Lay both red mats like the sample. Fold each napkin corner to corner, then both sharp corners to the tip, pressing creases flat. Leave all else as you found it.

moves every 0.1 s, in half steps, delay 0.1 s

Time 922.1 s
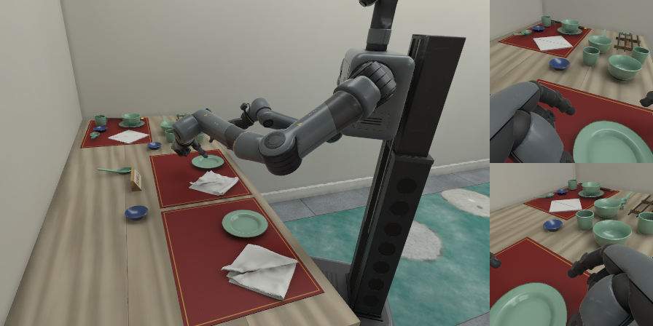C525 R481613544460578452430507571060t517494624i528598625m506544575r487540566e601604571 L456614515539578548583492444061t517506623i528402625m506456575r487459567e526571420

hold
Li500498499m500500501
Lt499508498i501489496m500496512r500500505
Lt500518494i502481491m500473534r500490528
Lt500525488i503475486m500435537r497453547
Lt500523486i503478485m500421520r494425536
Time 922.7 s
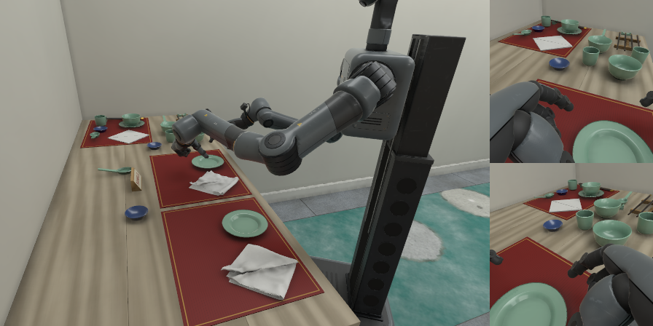C525 R481614544460578452430507571060t517494624i528598625m506544575r487540566e601604571 L457614516539578548583492444075t517514621i529392621m506451590r487459575e526571420

Lm500442501r493426511
Lt500507493m500473493r496455493
Lm500489494
Lr499489494
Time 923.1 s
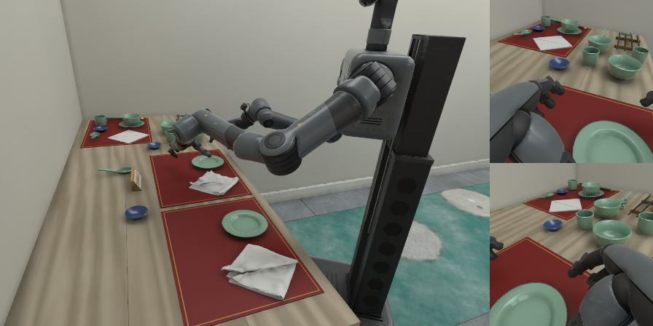C525 R481614544460578452430507571060t517494624i528598625m506544575r487540566e601604571 L456614516539578548583492444096t517536608i532371607m506375611r481380610e526571420

hold
Rt500497500i500504499m500501504r500500501
Rt500487496i502515494m500511521r500499511
Rt500477490i502521490m500543539r499522539
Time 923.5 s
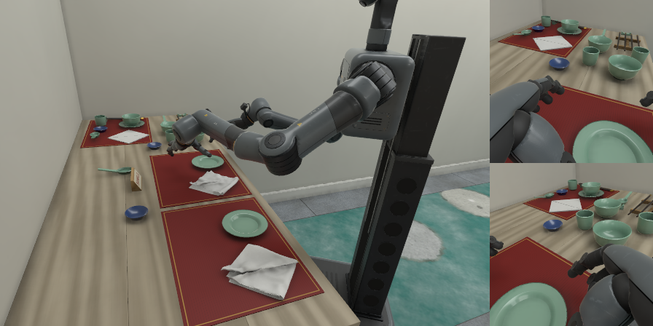C525 R481614544460578452430507571061t517493623i528599625m506544576r487540567e601604571 L456614516539578548583492444096t517537606i532370606m506369607r480370604e526571420

Rt500475486i503526484m500574531r495565545
Rt500481486i502518487m500572512r493585525
Ri501511491r494565502
Rm500520493
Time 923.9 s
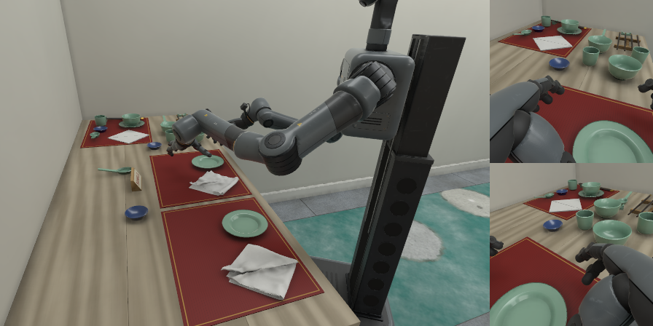C525 R481614544460578452430507571096t517467611i531626610m506610616r483595616e601604571 L456614516539578548583492444096t517537606i532370606m506369607r479369604e526571420

Rm500509496r499513493
Rt500502501i500498502m500500501r500503500 L501498497t500498501i500503502m500502502r500502502
R493498508502498499500t500506506i499492507m500492507r501495506 L495498487497500504500t500494506i499508507m500507507r501508507
R485496519506496495500t500511510i499488510m500488510r501489509 L490500471494498505500t500489509i499512510m500511510r501512510
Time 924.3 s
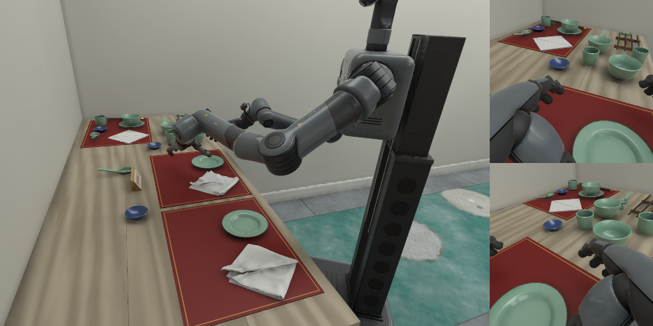C525 R481614545460578452430507571096t517464607i532629607m506629609r480628606e601604571 L457614515539579548583492444096t517537606i532371607m506370607r480370604e526571420

R476494532512494492500t500511508i499488509m500489508r501489508 L479500446490498507500t500489508i499512509m500512509r501512509
R468492543513490491500t500505503i499494504m500495503r501495504 L470498423486496512500t500488507i499513509m500513509r501513509
R462490549516488487500t500502500i499495503m500496502r500497502 L464498408482496514500t500491505i499513508m500513508r501512508e507472456
R458490555518488486500 L464498404482496514500i499512506m500512506r501512506
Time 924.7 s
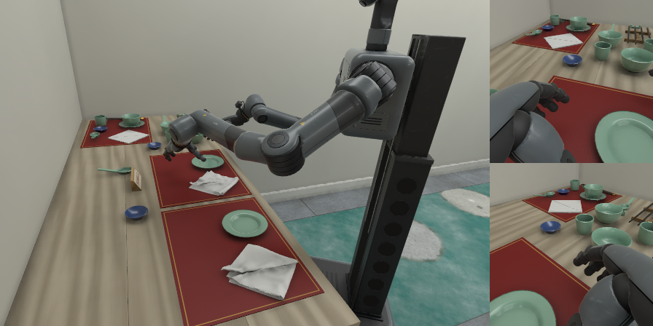C525 R476613551466583456426505568096t517475616i530617617m506617619r481616616e595601575 L452614504533584543584493447096t517525616i530384618m506383619r481383615e527568415

R456490558520486486500 L463498405482496514500t500497501i499514504m500513503r501513503
R455492561520486487500 L464498406480496514500t500498501i499512502m500512501r501513501
R454492559520486487500t500502500 L463498405480494514500t500497501m500505500r500504500
R456494558520488487500i500498501m500499501 L464500404480494514500t500496502m500505500r500504500
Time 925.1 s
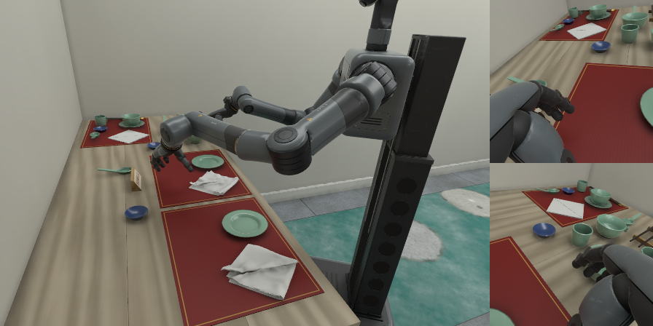C525 R466611563479592466420504560096t517478617i530614618m506615620r481615616e582594583 L444614483523592531587495450096t517518620i528401625m506399625r483400621e530563406

R456496558521488489500t500501500i500500501m500500501 L464500404480496514500t500491503
R456498558522486491500t500502501i500499501 L464500406480496514500t500488503
R457498556522486491500t499500500i500501500m500501500 L464504406480496513500t500489502
R457498558522488491500 L464510406481496512500t500495501i500501500e504484487
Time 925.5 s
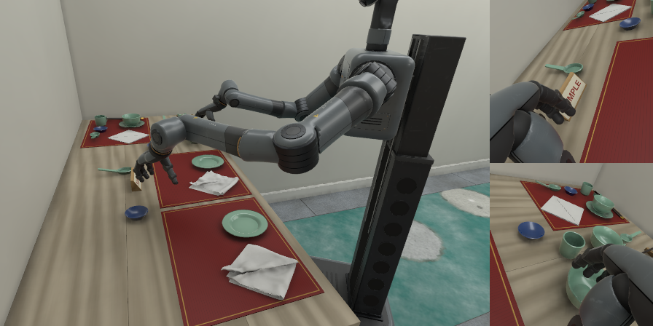C525 R457611576490597480415502552096t517479617i530614619m506615621r481615616e570586587 L436614461512598518589498454089t517509623i528404625m506404625r483403621e532559401

R460496554521488492500t500499500 L464512408481496512500t500494501i500503500m500502500e504486489
R465498545519488493500 L467512413481494512500t500499500i500499500m500501500e503490492
R472498537515492495500 L474510432485496510500i500499500m500499500
R480498526512494496500 L483506457490498507500m500499500
